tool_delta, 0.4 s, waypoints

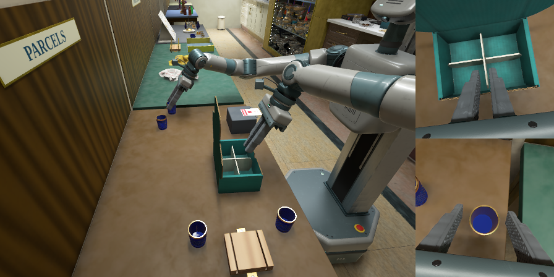R -192 503 973, -57 82 -5, -10 0 100, 71. L 134 443 549, -42 91 -3, -6 0 100, 16. Base. Camera 1338, 0 60 80, 100 0 0

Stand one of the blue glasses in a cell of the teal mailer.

R499500501500500500471 L500500500499499499500 B500500500
